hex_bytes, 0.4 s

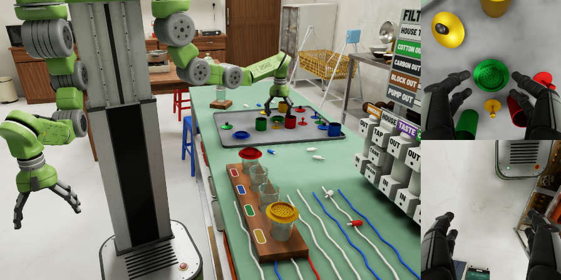R -467 521 681, 0 100 0, 92 0 39, 126, tips 18 -74 147, 18 74 147, -18 74 147, -18 -74 147. L 313 534 1430, 0 100 0, 93 0 -36, 73, tips 19 44 146, 18 -44 147, -18 -44 146, -18 44 146. Base. Camera 579, -2 42 91, 100 4 0

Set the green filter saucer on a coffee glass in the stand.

8008008008008008000008008008008008008008008008008008008007FA7FB8E98008008006BA800800800800800800800800800800800800800800800
